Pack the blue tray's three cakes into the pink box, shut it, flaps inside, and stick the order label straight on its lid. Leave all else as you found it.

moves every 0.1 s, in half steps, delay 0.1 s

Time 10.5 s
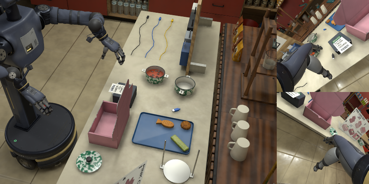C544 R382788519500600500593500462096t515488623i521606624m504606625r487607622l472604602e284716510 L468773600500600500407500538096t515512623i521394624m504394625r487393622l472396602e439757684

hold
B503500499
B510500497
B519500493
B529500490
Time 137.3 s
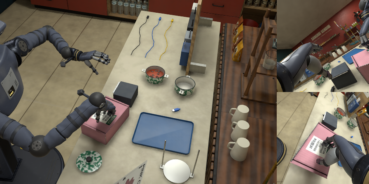C544 R460793510482598494547514587059t515513625i521582626m503591627r488582622l472585610e401771446 L455771579576557470447582521096t515512623i521394624m504394626r488394622l472395602e362773667

R458444457500486500500m501507499
R443456443500482500500m501497501l499507496e475484447
R439462435500478500500
R438464433499478502500
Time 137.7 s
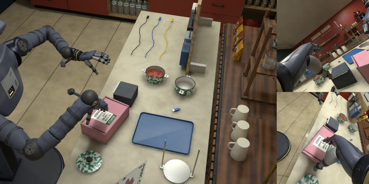C544 R450781499484598492536514592096t515488623i521604625m504608625r487607622l472602604e398767438 L455770579576557470447582521096t515512623i521394624m504394626r488394622l472395602e362773667

R437464435499478502500
R439464437500478500500e466486451
R447468446499480502500e467474454
R456474457499484502500e473474463
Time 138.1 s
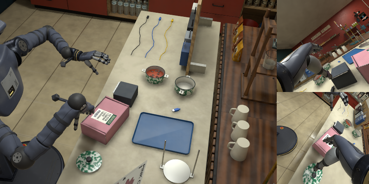C544 R437773485486598489521514597096t515488623i521604625m504607625r488607622l472601604e391765427 L455771579576557470447582521096t515512623i521394624m504394626r488394622l472395602e362773667

R474486474499490502500e483486479
R491494489
hold
R502500501
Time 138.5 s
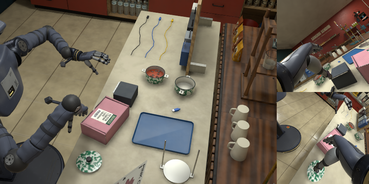C544 R432770480486598488514514598096t515488623i521604625m504607625r488607622l472601604e386761421 L455771579576557470447582521096t515512623i521394624m504394626r488394622l472395602e362773667

hold
hold
hold
hold
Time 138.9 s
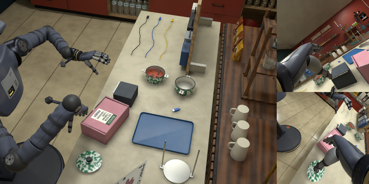C544 R432770480485598488514514598096t515488623i521604625m504607625r488607622l472601604e387761422 L455770579576557470447582521096t515512623i521394624m504394626r488394622l472395602e362773667

hold
hold
hold
hold
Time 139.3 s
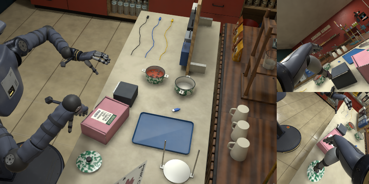C544 R432770480485598488514514598096t515488623i521604625m504607625r488607622l472601604e387761422 L455771579576557470447582521096t515512623i521394624m504394626r488394622l472395602e362773667

hold
hold
hold
hold
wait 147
done
